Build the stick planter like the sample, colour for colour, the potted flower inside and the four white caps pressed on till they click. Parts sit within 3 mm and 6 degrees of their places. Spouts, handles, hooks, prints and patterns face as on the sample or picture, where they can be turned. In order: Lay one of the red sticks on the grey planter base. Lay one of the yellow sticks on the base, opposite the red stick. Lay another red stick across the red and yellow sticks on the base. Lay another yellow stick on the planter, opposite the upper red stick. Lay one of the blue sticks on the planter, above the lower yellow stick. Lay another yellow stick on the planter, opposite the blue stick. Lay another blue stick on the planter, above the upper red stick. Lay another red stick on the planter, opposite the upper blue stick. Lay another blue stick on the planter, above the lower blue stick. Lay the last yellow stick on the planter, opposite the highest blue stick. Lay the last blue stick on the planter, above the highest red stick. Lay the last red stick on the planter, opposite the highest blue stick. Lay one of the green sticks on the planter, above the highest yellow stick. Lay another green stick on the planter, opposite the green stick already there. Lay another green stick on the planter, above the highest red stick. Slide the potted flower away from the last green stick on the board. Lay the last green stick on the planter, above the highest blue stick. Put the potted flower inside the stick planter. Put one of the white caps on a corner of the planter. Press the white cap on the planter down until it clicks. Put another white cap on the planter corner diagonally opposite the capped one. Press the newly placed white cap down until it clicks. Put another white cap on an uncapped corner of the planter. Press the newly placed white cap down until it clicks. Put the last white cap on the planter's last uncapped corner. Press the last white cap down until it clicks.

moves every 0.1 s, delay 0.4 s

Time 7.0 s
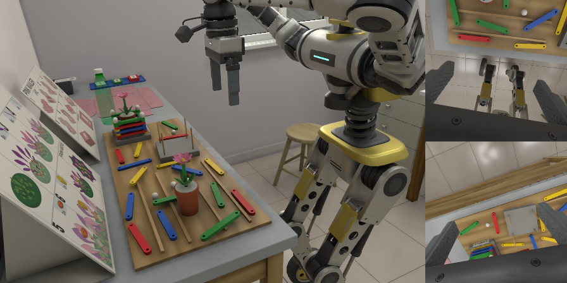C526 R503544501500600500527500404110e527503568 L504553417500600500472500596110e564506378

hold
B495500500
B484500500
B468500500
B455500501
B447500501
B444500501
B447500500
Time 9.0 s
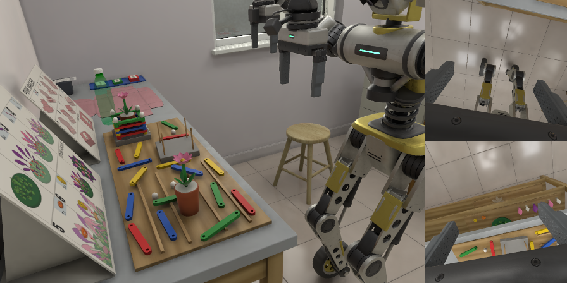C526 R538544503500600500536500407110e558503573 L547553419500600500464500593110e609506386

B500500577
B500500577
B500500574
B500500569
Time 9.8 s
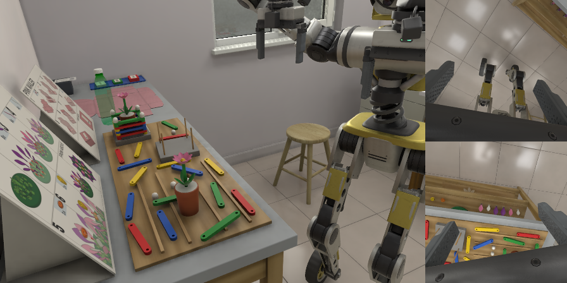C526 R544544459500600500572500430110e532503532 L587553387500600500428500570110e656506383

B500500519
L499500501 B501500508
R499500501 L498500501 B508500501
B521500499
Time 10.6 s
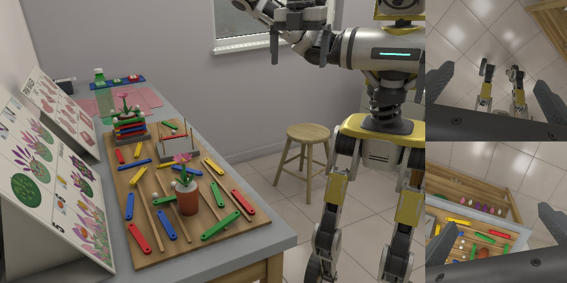C526 R550544442500600500583500444110e526503509 L604552379500600500417500556110e676506387

B561500501
L500500499 B559500500
B553500500
B545500500
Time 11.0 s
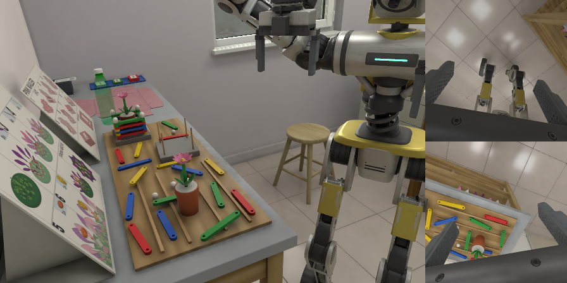C526 R538544425500600500583500444110e515503494 L592553361500600500417500556110e665506372

B533500500
B520500500
B507500498
B504500488
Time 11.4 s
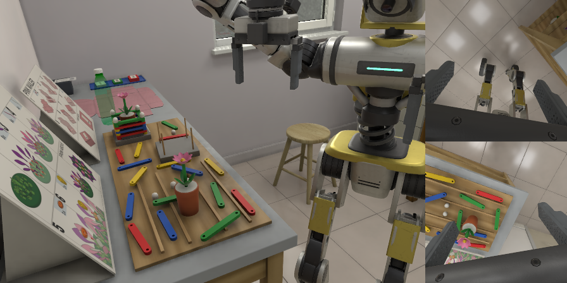C526 R523545404500600500583500444110e501503473 L578553340500600500417500556110e651506351

B508500471
L498500500 B515499453
R497501499 B520499441
B522499437
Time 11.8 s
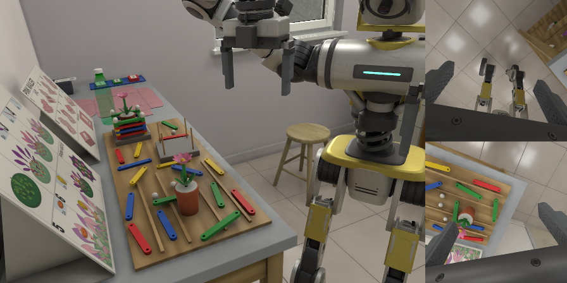C526 R519544398500600500582500443110e495503464 L574553334500600500418500557110e645506342

R500500501 B521499438
L500500500 B518499446
B513500459
L501500500 B507500476
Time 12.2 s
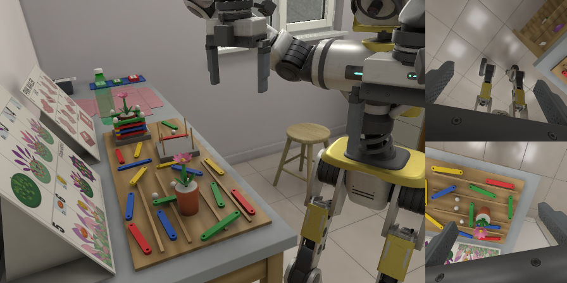C526 R509544407500600500573500432110e495503474 L553553336500600500427500568110e628506334

hold
R502499499 L502500499
hold
hold
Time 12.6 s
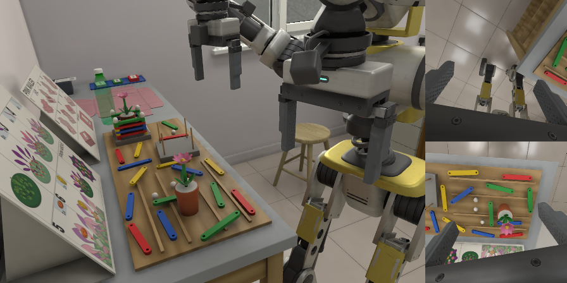C526 R499545416500600500562500422110e496503486 L533553339500600500437500578110e605506326

hold
hold
hold
R487509508500505500460
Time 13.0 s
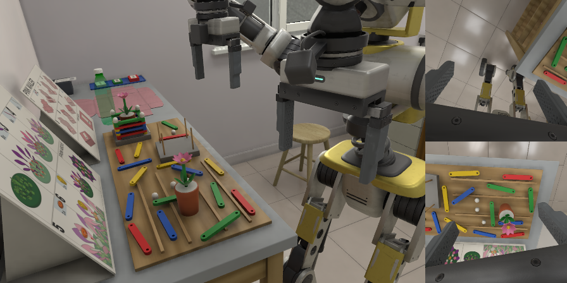C526 R500544416500600500562500422110e496503487 L533553339500600500438500578110e603506326

R473519516500512500460
R461527524500519500460
R456531527500524500460e495523527
R453533529500528500460e497522526
R452533529500530500483
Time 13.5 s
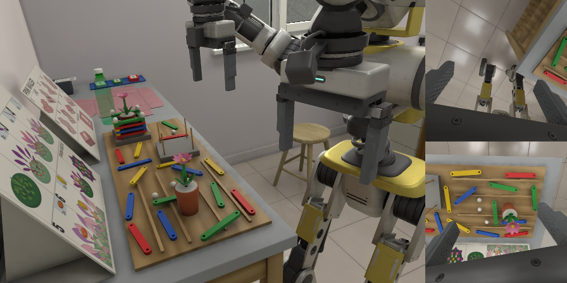C526 R496547419500600500558500418092e496504489 L533553339500600500438500578110e603506326

R452533529500531501500
R453533529500532501500
R453533529501534500500
R452533529500534500500e496524508
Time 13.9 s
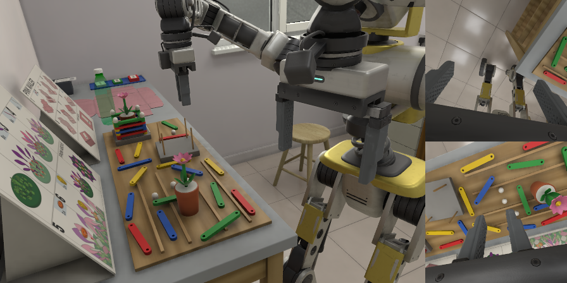C526 R477560431500600500524500403021e494514499 L533553339500600500438500578110e603506326

R452533529500533501500e495524505
R452533529500533501500e495519501
R452532528500532501500e494516496
R452533528500531501500
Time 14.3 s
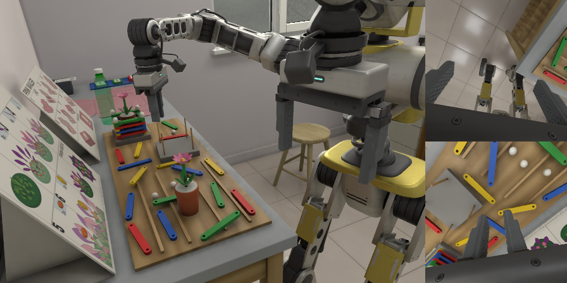C526 R457575444501600500475500403021e492524506 L533553339500600500438500578110e603506326

R453534528500529500500
R455534526500526501500
R464532520500521501500
R475527513500515501500
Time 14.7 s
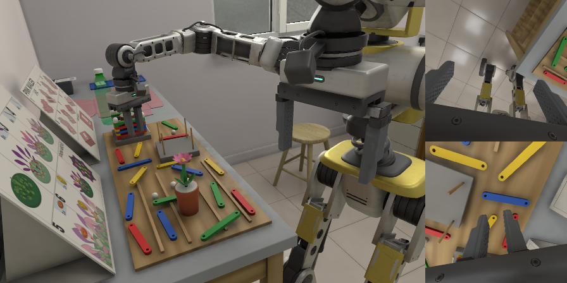C526 R437589458500600500432500426021e490532507 L533553339500600500438500578110e603506326

R487515505500507501500
R496504500500502501500
hold
hold
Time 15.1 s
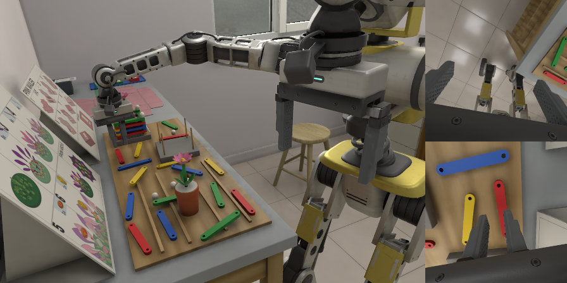C526 R420604469501600500411501455021e486538499 L533553339500600500438500578110e603506326

hold
hold
R500509500
R500518499
R500518499
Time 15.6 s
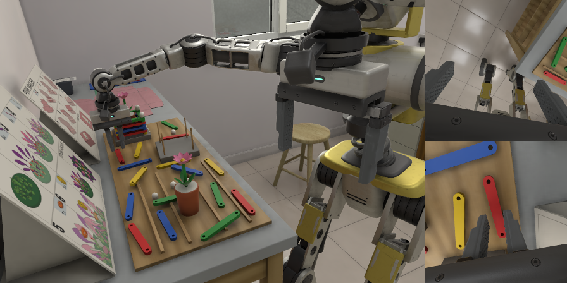C526 R418606470500600500409500459021e484540496 L533553339500600500438500578110e603506326

R500513500
R500506500
R500502500
hold
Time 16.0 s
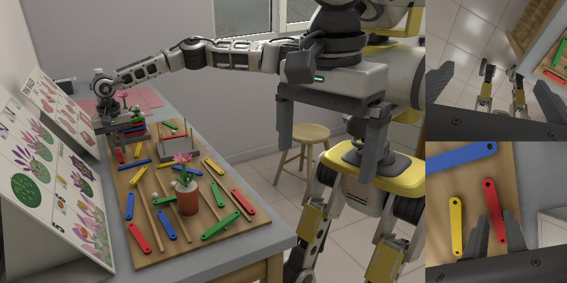C526 R418611469500600500409500458021e484541496 L533553339500600500438500578110e603506326

hold
R500500500500500500490
hold
hold
hold
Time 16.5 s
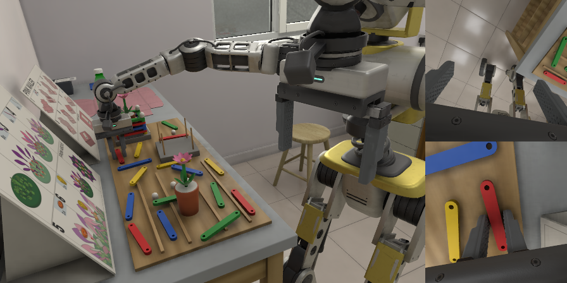C526 R418614469500600500409500458021e484543496 L533553339500600500438500578110e603506326

R500498500
R500494500
R506485500500501500500
R518474500500502500500
R531467501500504499500
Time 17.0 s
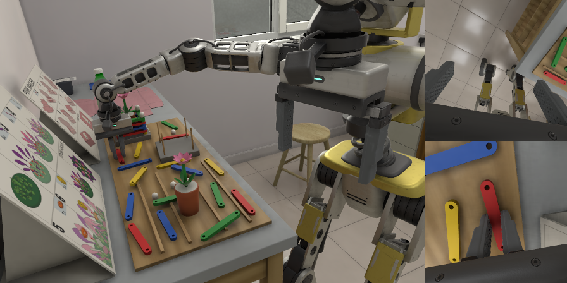C526 R418614469500600500409500458015e484543496 L533553339500600500438500578110e603506326

R540467501500506499500
R543468501500507499500
R545469501500507499500
R540473501500505499500
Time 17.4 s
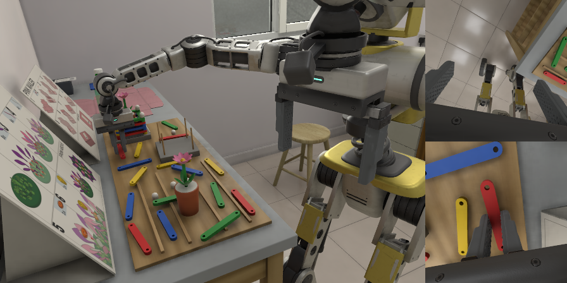C526 R422607469499600500408500460015e486540500 L533553339500600500438500578110e603506326

R532480500500503499500
R520487500
R509494500
hold
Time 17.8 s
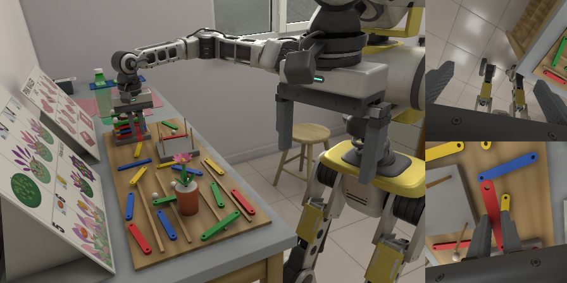C526 R440593469500600500405500469015e495539516 L533553339500600500438500578110e603506326

R500501500
hold
hold
R508503503
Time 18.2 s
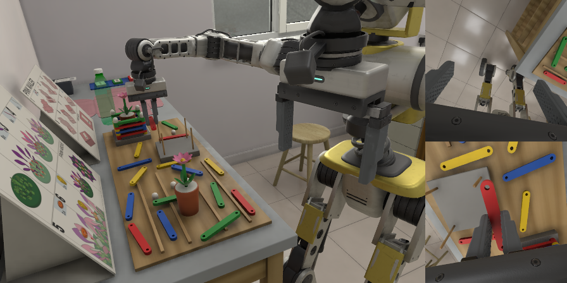C526 R449587469500600500404500471015e498541521 L533553339500600500438500578110e603506326

R515507505
R512508504500500501500
R504507501
R500507500
R500509500
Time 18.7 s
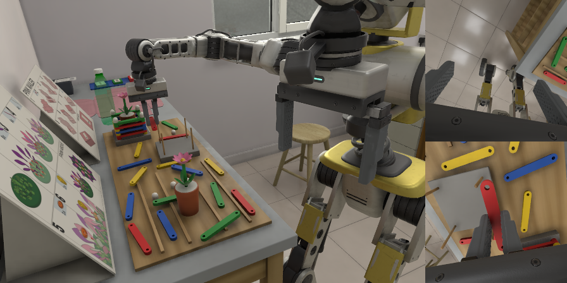C526 R450587469501600500404500471015e499541522 L533553339500600500438500578110e603506326

R500516500
R500523500
R500529500
R500532500500500500500
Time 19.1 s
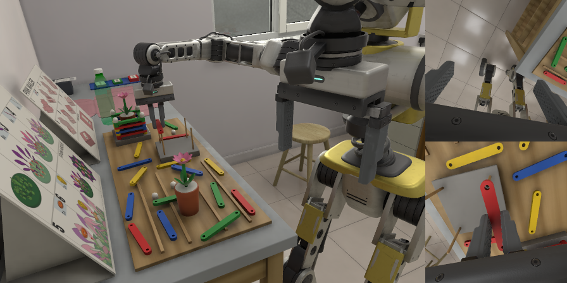C526 R453591470500600500404500471015e501544524 L533553339500600500438500578110e603506326

R500527500
R500518500
R500509500
hold
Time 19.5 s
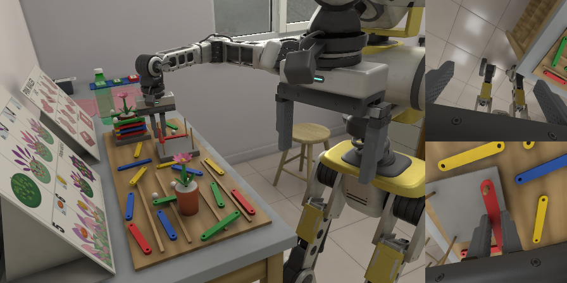C526 R453600470500600500404500471015e501545524 L533553339500600500438500578110e603506326

hold
hold
R500500500500500500510
R500500500500500500507
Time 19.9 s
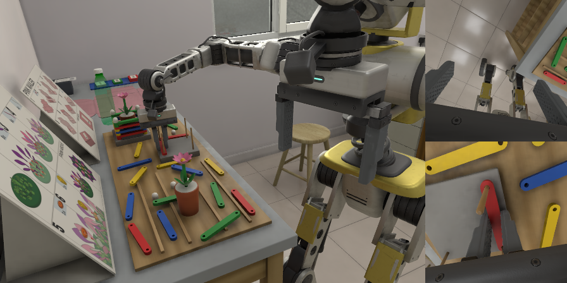C526 R453609470500600500404500471015e501546524 L533553339500600500438500578110e603506326

hold
hold
R497492501500501500500
R491478503500503500500
R476477508500508500500
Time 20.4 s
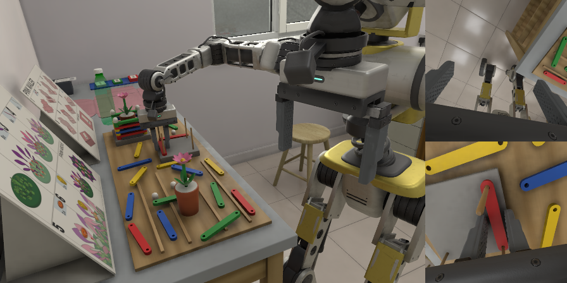C526 R453609470500600500404500471021e501546524 L533553339500600500438500578110e603506326

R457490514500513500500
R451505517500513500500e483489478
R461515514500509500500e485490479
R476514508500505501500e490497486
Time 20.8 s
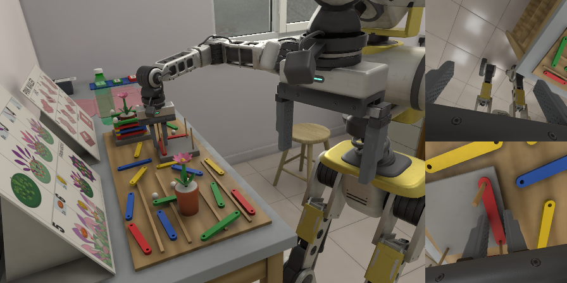C526 R452604471500600500404500473022e501545524 L533553339500600500438500578110e603506326

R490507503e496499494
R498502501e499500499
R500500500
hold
